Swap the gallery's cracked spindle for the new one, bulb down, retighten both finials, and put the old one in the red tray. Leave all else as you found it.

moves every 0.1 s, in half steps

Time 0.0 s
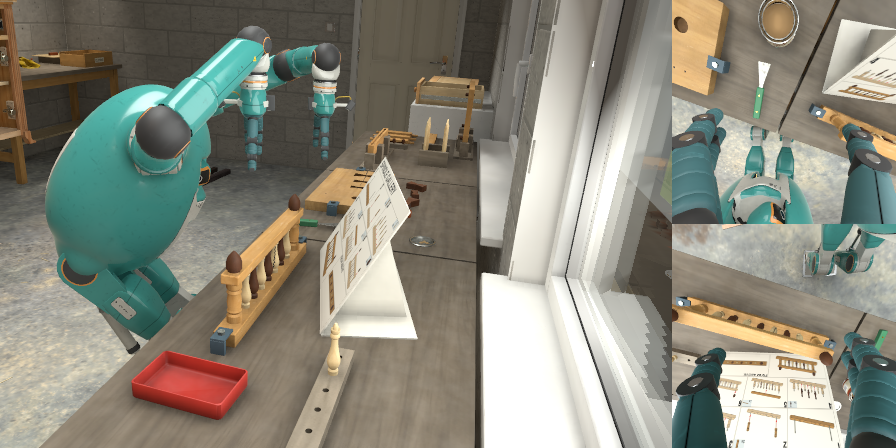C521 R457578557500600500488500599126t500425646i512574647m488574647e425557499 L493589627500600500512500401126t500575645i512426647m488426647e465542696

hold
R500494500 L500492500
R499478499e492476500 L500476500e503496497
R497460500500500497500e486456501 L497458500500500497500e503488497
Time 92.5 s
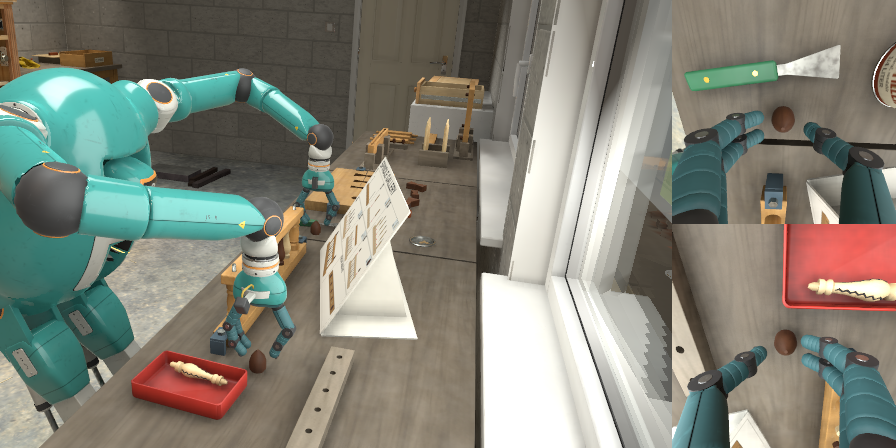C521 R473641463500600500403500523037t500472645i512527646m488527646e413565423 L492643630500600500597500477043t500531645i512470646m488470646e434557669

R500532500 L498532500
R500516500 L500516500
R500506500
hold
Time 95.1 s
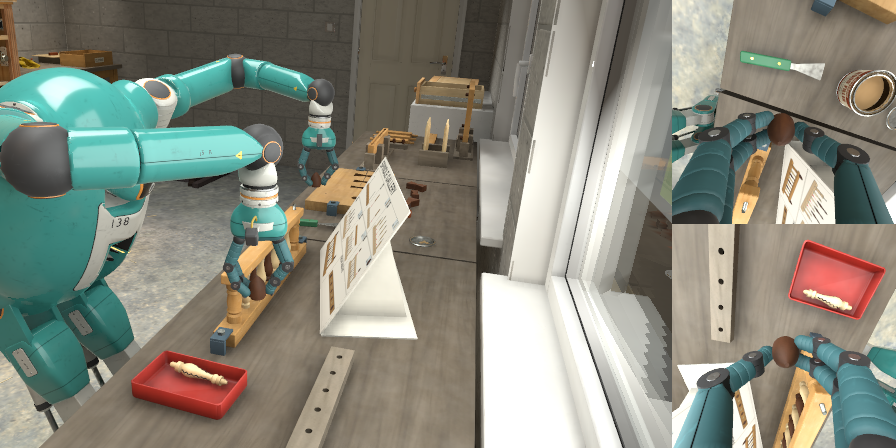C521 R472608466500600500400500491020t500481645i512519646m488517646e410551422 L491610627500600500599500515020t500518645i512481646m488481647e429546670

R468442562500438500500 L479448431500408500500
R458474583500440502500 L473478412500408500500
R454492590500444502500 L473494402500410500500
R458496583500448500500 L473498400498410500500e550512468
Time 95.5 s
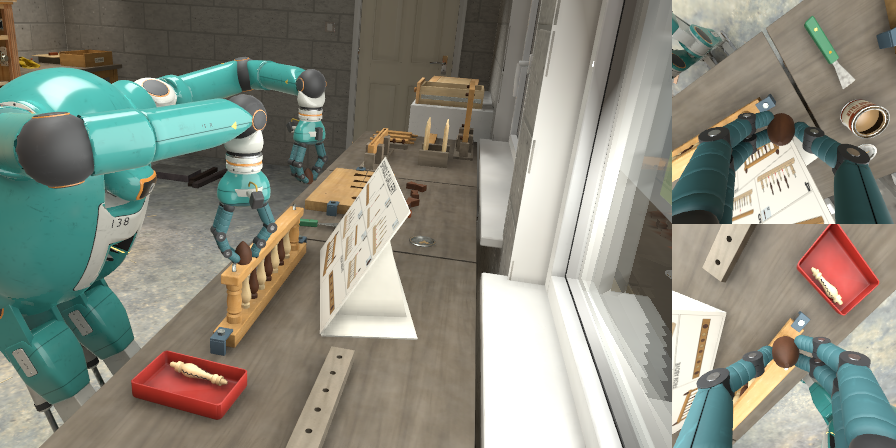C521 R462602483500600500414500449020t500481645i512519646m488517646e414548425 L485604607500600500567499574020t500518645i512481646m488481647e436548667

R463506569500464500500 L473498402498410500500e551512462
R472514552502482502500e521502518 L473498404498412502500e553512454
R484520531502494502500 L476506416500436502500e551514454
R495520512500498500500 L483512433500468500500
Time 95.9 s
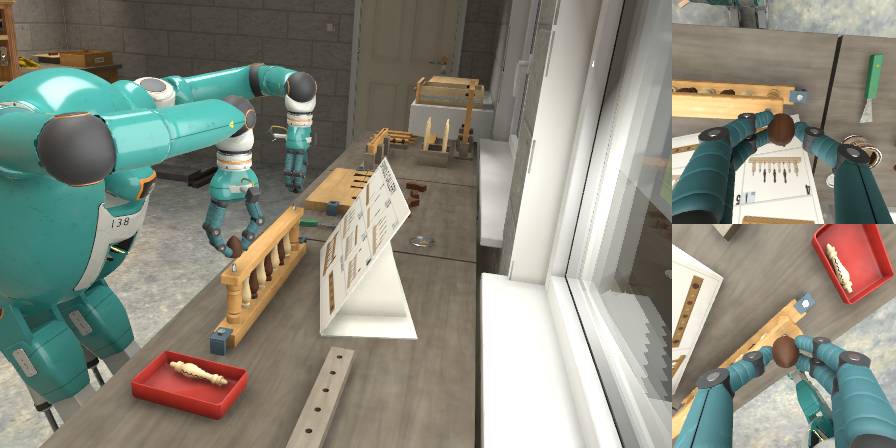C521 R458605493500600500421500438020t500481645i512519646m488517646e419548429 L480605588500600501520499598020t500518645i512481646m488481647e447550657

R498518502 L489522461
L495524486498498500500
L498516498
R500500500 L500506500
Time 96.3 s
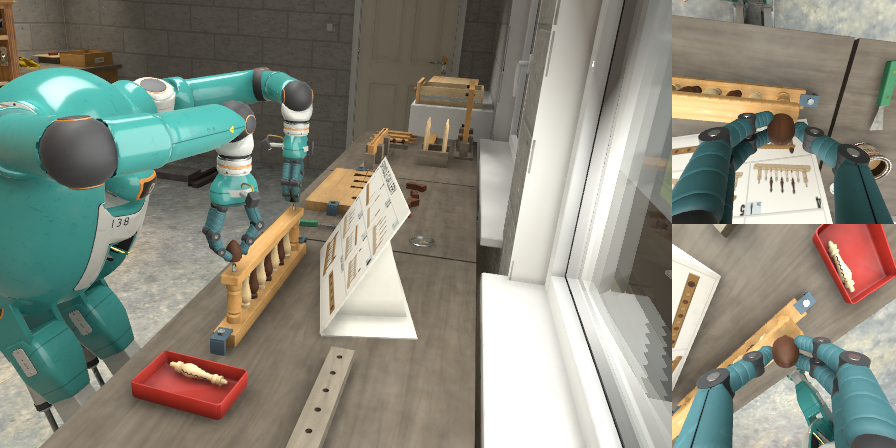C521 R457607493500600500422500438020t500481645i512519646m488517646e419550429 L479609584500600500518500598020t500518645i512481646m488481647e450553654

hold
hold
L500500502
Ri500489496
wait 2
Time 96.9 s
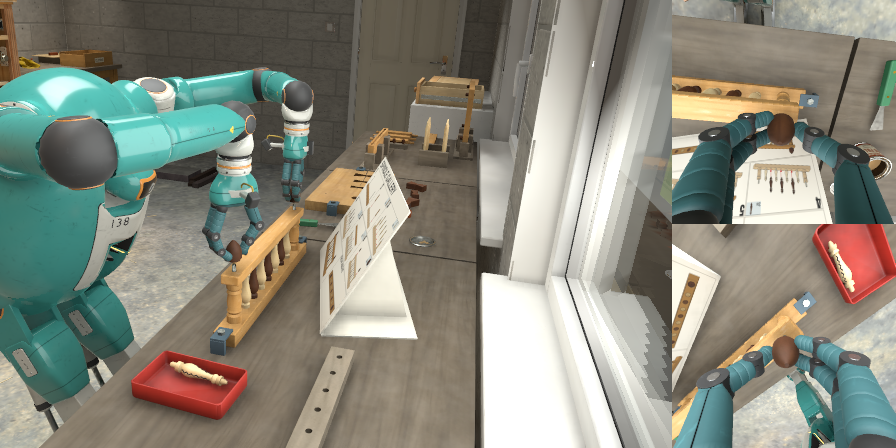C521 R457607493500600500421500438020t500481645i512519646m488517646e419550429 L479609585500600500518500598020t500518645i512481646m488481647e450553654

hold
R500502502 L502502500
R500512502 L502512500
R500522500 L500520500
R498516500 L500514500
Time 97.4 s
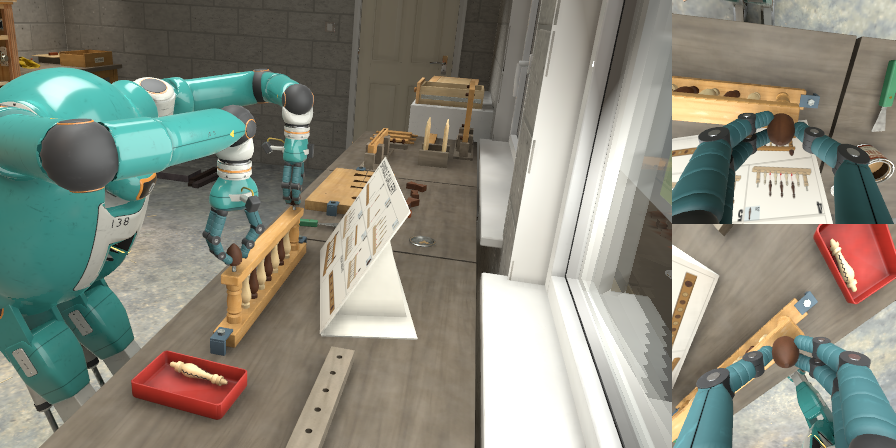C521 R458609493500600500421500438020t500481645i512519646m488517646e419551429 L479610585500600500518500598020t500518645i512481646m488481647e450554654

L500504500
R500500500
hold
hold
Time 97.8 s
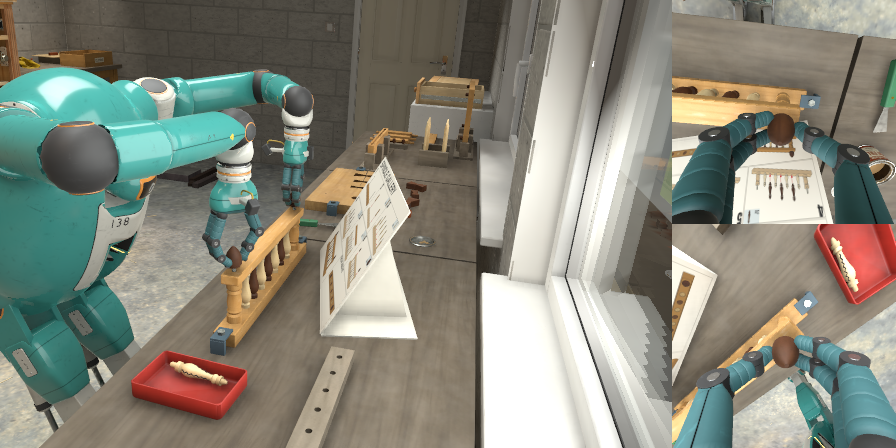C521 R457610493500600500421500438020t500481645i512519646m488517646e419551429 L479612585500600500518500598020t500518645i512481646m488481647e450554655

R500504500t500511497m500491497 L500504500t500483493i500514495m500514495
R500506500 L500506500
R500508500t500510497i500490497m500492497 L500508500t500484494i500513495
R500508500500508500500i500491497 L500508500500508500500m500513495
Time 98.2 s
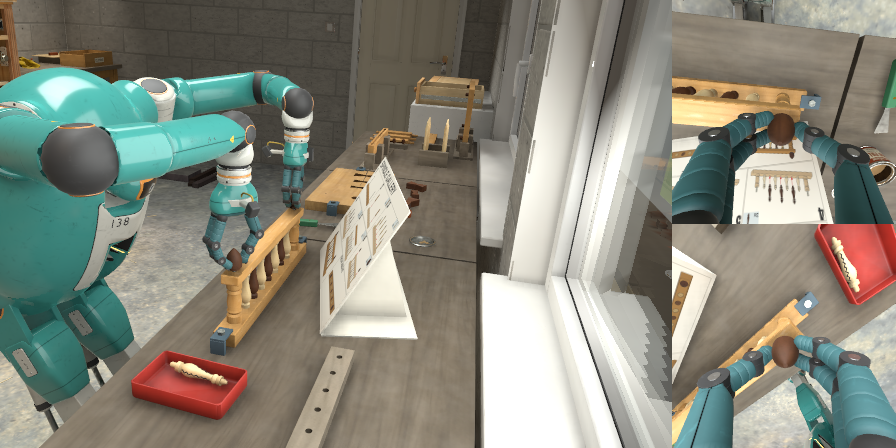C521 R457611493500600500421500439020t500481645i512519646m488517646e419552429 L479613585500600500519500598020t500518645i512481646m488481646e450554655

R500504500500550500500 L500504500500550500500
R500504500500594500500t500512495i500490496m500491497 L502502498500594500500i500512496
R500504500500616500500t500514495i500489497m500490497e500496500 L502502498502616500500
R500504500500620500500t500515494i500488496m500489496 L500502498502618500500
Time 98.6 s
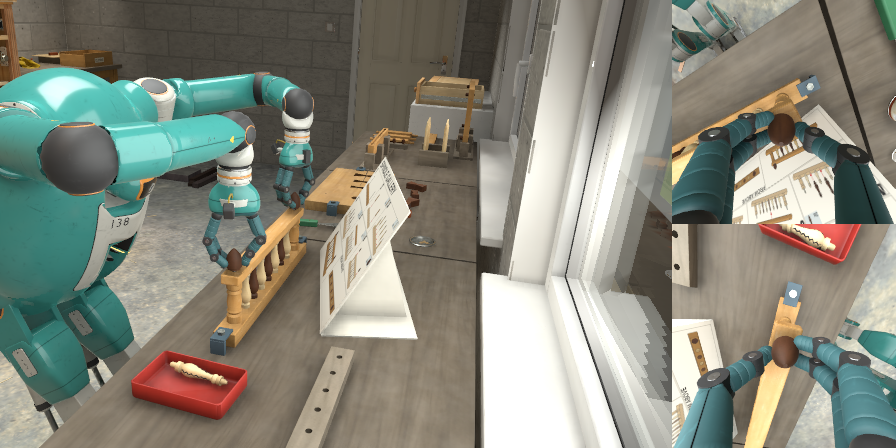C521 R458611493500600500400500503019t500481645i512519646m488516646e419552429 L479613584500600500577500564020t500519645i512481646m488481646e451555654

R500504498500620500500e498492500 L500502498500618500500e502498498
R500504498500620500500 L500502498500620500500
R500504498500620500500 L500502498500620500500
R500504498500620500500e500492502 L498502498502618500500
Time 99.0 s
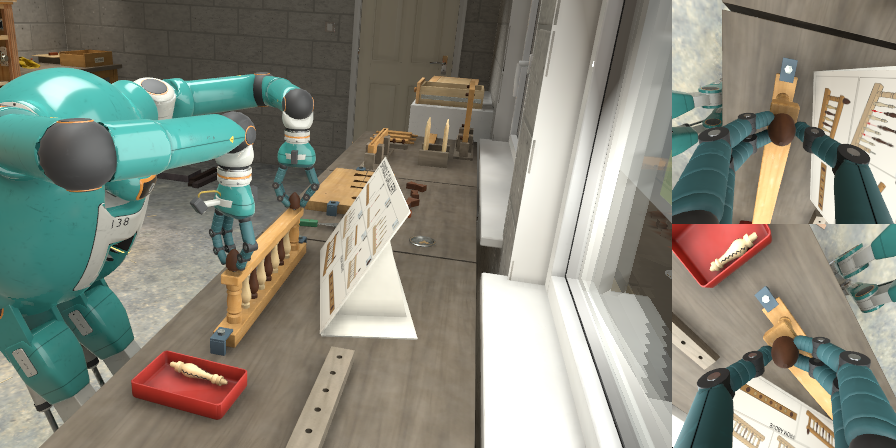C521 R458611493500600500439500579019t500481645i512518645m488516646e419550429 L479613584500600500598500480020t500519645i512481646m488481646e451556654

R498504498500620500500 L498502498502618500500
R498504498500620500500 L498502500500620500500
R498504500500620502500e498494500 L498502500500620502500e500498500
R496504500500620502500 L498502500502618500500
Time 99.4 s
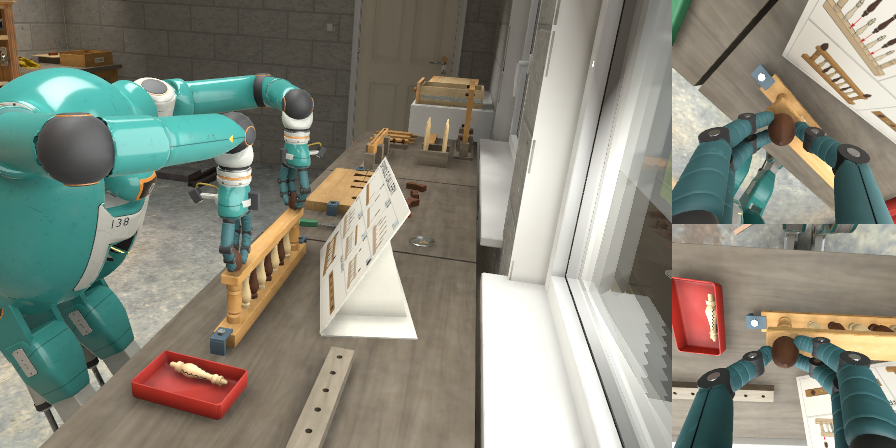C521 R458611492500600500524500597019t500481645i512518645m488516646e418548429 L479613583500600500546500411020t500519645i512481646m488482646e451556654

R496504500500620500500 L498504500502618500500
R496504500500620500500e498492500 L498502502500618500500
R496504500500620500500 L498502502500618502500
R496504502500620502500 L498502502502618500500
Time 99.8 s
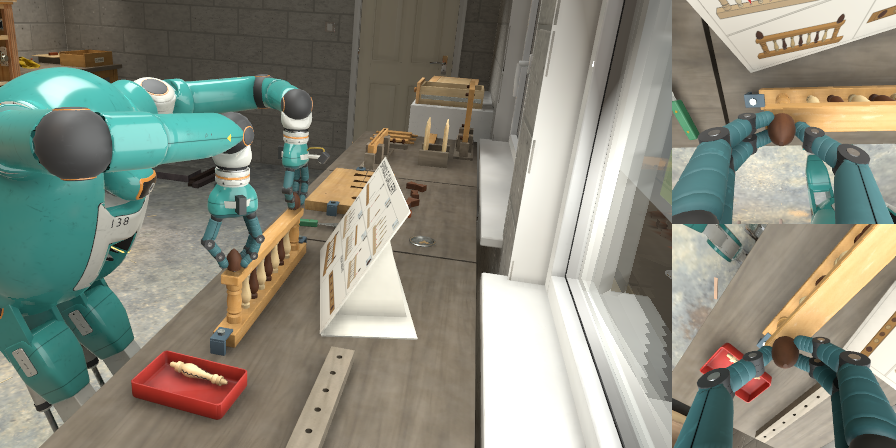C521 R457612492501600500591499542019t500481645i512519645m488516646e418547429 L478613583500600500460500408020t500519645i512481646m488481646e451557654

R498504502500620502500 L498502504502618500500
R498504502500620502500e502490504 L500502504500620500500e498498500
R498504502498618500500 L500502504500620500500
R498504502498620500500 L500502504500618500500
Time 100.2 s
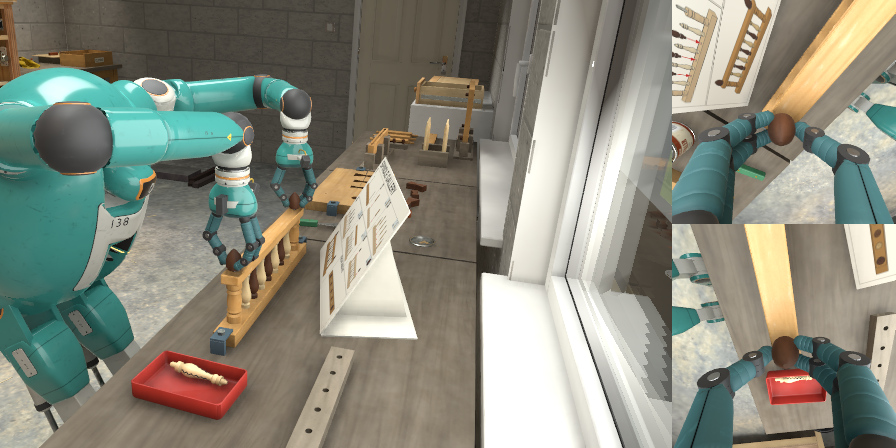C521 R457612493500600500590500456019t500481645i512519645m488516646e418545429 L478613584500600500403500474020t500519645i512481646m488482646e451557654

R498504502500620500500e500494502 L502502504502618500500
R498504502500620500500 L502502502502618500500m500511496
R500504502500620502500e500490502 L502502502502618500500
R500504502500612502500 L502502502500610500500
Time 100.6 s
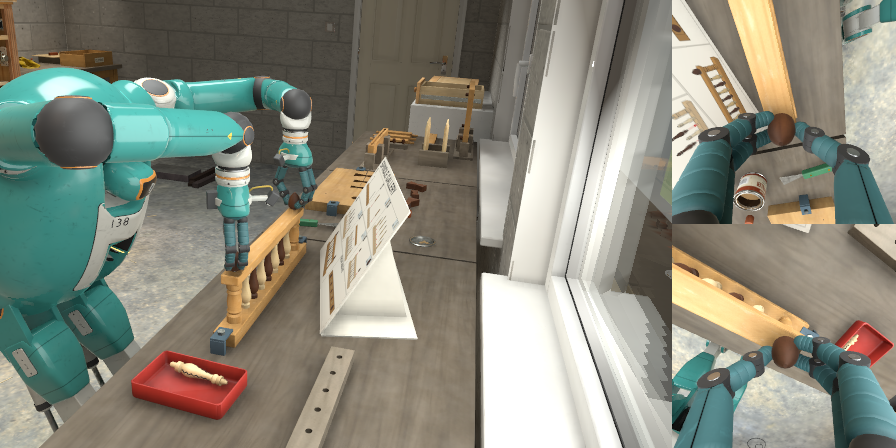C521 R457612493500600500523500403019t500481645i512519645m488516646e418543430 L478613584500600500419500558020t500519645i512481646m488481646e451558655

R500504502500570500500 L502502502500570500500
R500504502500526500500 Le498494502
L502502500500504500500
hold
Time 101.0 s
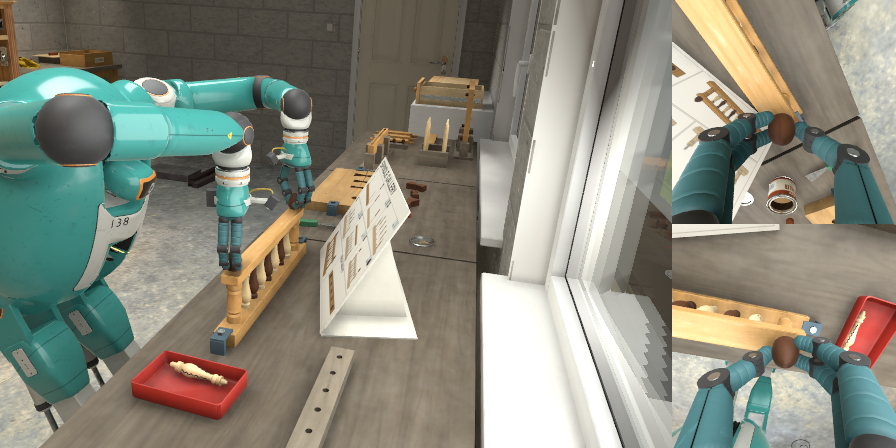C521 R457612493500600500502500400019t500481645i512519645m488516646e418543430 L478613585500600500433500574020t500518645i512481646m488481646e450558655

hold
R500500500
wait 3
R500502500t500513495i500489496m500492497 Lt500486495i500510497m500510497
R500504500t500505498i500495499m500496499 Lt500494498i500504499m500504499
Rt500499500i500501500m500501500 Lt500501500i500499500m500499500
R500504500500490500500t500498500i500502500m500502500 L500504500500490500500t500502500i500498500m500498500
R500504500500450500500t500497500i500503500m500503500 L500502500500448500500t500503500i500497500m500497500
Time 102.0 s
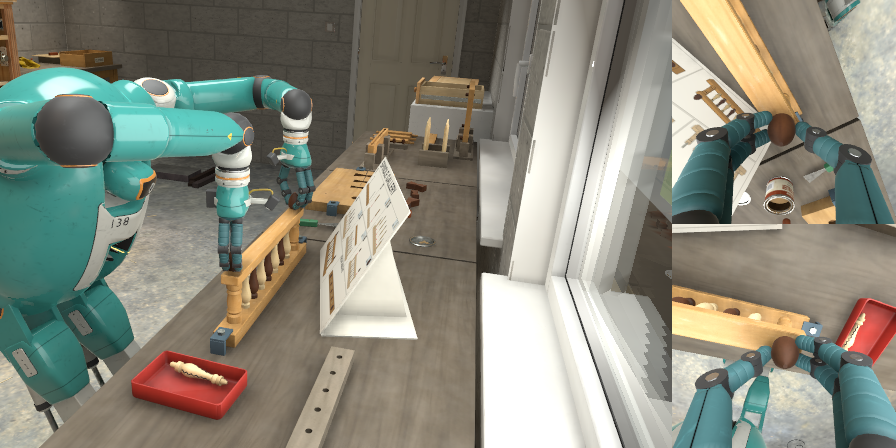C521 R457612493500600500510500400023t500479645i512521646m488518646e418543430 L478614585500600500427500568025t500521646i512479647m488479646e450558655

R500500500500406500500t500497500i500503500m500503500 L500500498500406500500t500503500i500497500m500497500
R500498500500386500500 L500498498500386500500
R500498500500382500500i500501500m500502500e500500500 L498498498500382500500t500503500m500499500
R500500498500382500500i500499500 L500500498498382500500
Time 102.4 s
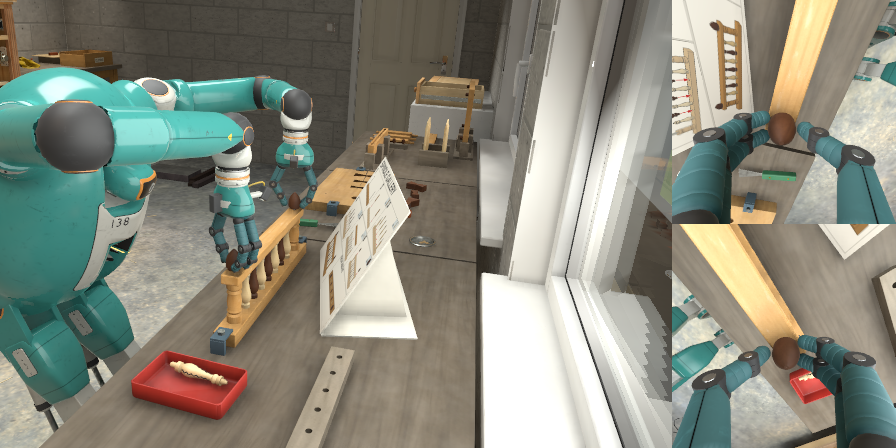C521 R457612493500600500581500441028t500476645i512523646m488521646e418545429 L478613584500600500400500491030t500524646i512477647m488477646e451558654

R500500498500382500500t500499500i500499500m500503500 L500500498498382498500m500499500
R500500498500382500500i500500501 L500500498500382500500e500492500
R500498500500380500500i500501501 L502498498500382500500
R500500500500382500500 L502498498500382500500
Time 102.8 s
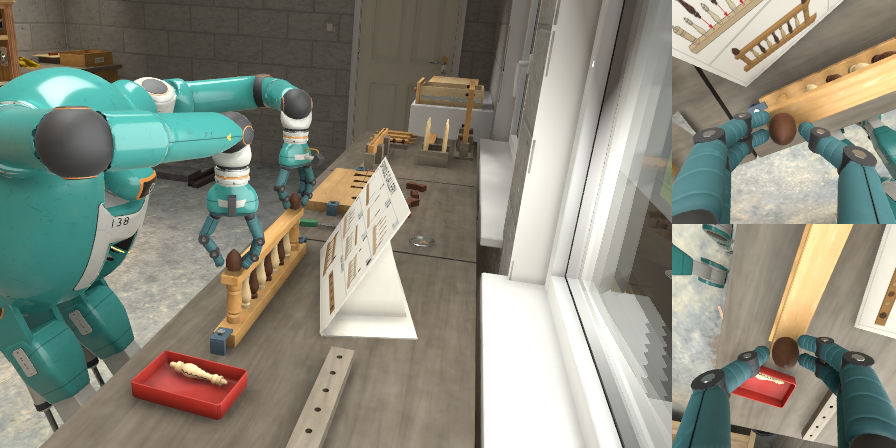C521 R457612493500600500596500526031t500475645i512523647m488523646e418546429 L478613584500600500445500417032t500525646i512476647m488476647e451557654

R500502498500382500500i500501500e500504500 L500500500500382500500
R502498498500382500500 L502500500500380500500
R502498500500382500500 L502500500500380500500
R502500500500382500500 L500500500500382500500
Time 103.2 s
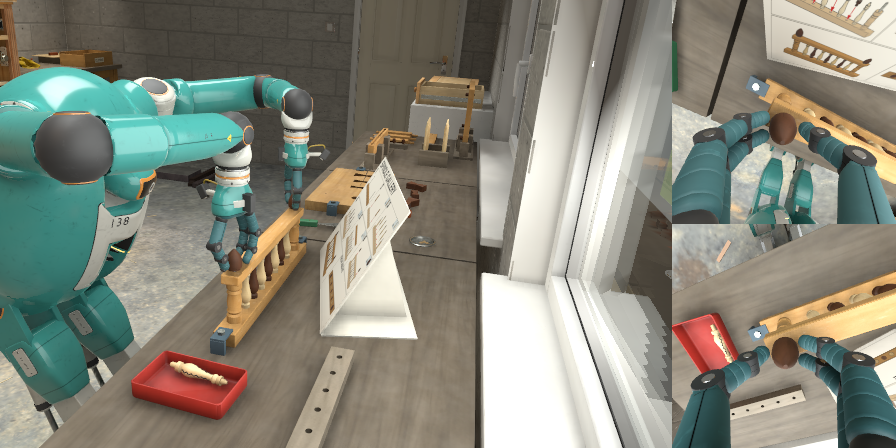C521 R457611492500600500540500591031t500475645i512524647m488524646e418548428 L479613584500600500531500405032t500525646i512476647m488476647e451557654

R502500500500380500500e502504500 L500500500500382498500e498492502
R502498500500380500500 L502498502500382498500
R500498500498382500500 L502498502500382500500
R500500500498382500500 L502498500498382500500
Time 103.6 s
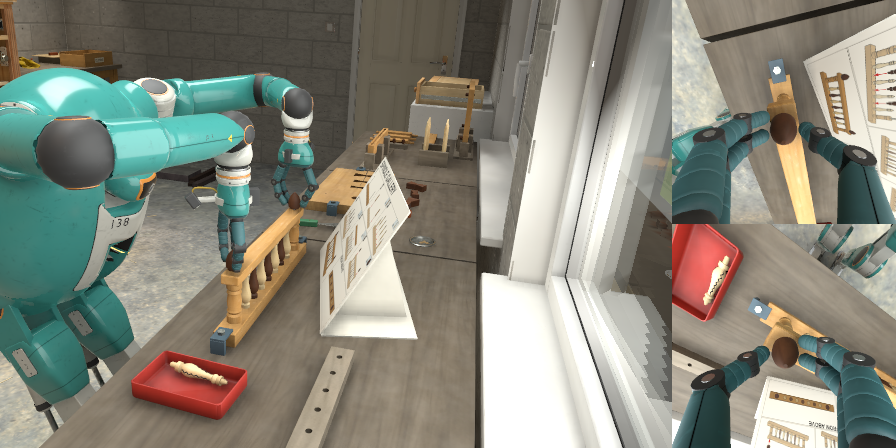C521 R457611492500600500464500593031t500475645i512524647m488524646e418550428 L479613584500600500589500454032t500525646i512476647m488476647e451556654

R502500502500382500500e502502502 L500500500498382500500
R502500502500382500500 L500500502500382500500
R500500500500382500500 L500500502500382500500e500492498
R500500500500382500500 L500500500500380500500
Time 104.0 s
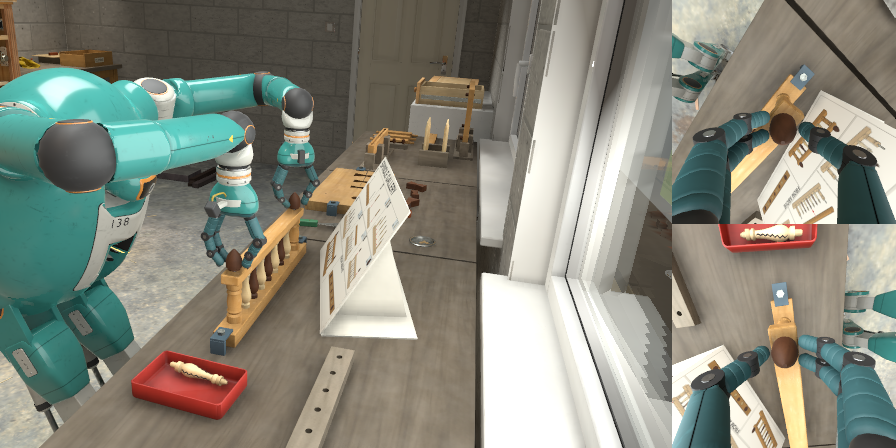C521 R458611492500600500402500520031t500475645i512524647m488524646e419551428 L479613584500600500587500550032t500525646i512476647m488476647e451555654

R500498502500382500500 L498498500500382500500
R500500502500382500500e502504502 L498500502500382500500
R500500502500390500500 L498500502500390500500
R500500500500430500500 L498500500500430500500
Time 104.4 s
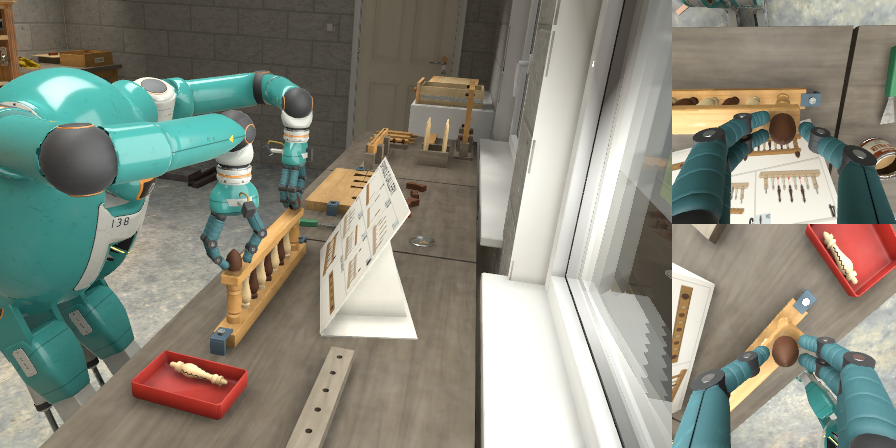C521 R458611493500600500415500447031t500475645i512524647m488524646e419552429 L479612584500600500529500596032t500525646i512476647m488476647e450555654

L500500500
R500500500
R500500500500500500500
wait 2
Rt500504500i500496500m500496500 Lt500495500i500504500m500504500
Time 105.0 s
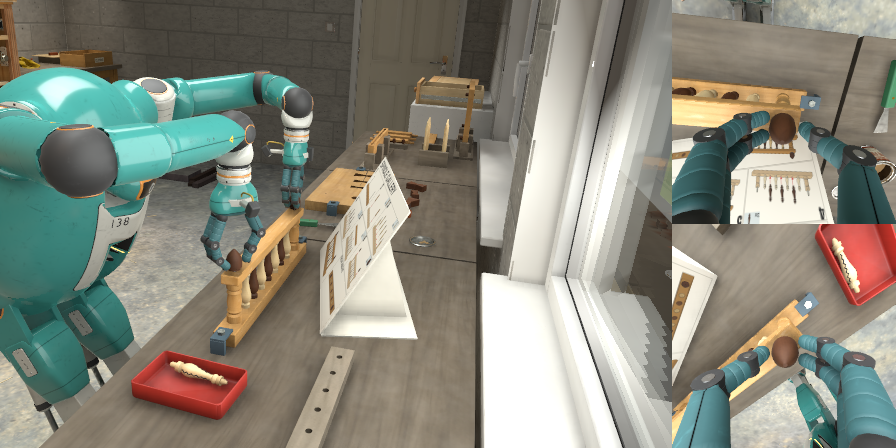C521 R458611493500600500422500438031t500475645i512524647m488524646e419552429 L479612584500600500518500598032t500525646i512477647m488476647e450555654

Rt500505500i500495500 Li500505500m500505500
Ri500495500m500496500 Lt500495500i500505500
Rt500499500i500495500m500496500 Lt500495500i500505500m500505500
Rt500499500i500495500m500496500 Lt500500499i500501500m500505500
R500500500500502500500t500504499i500498499m500499500 Lt500496498i500503499m500502499
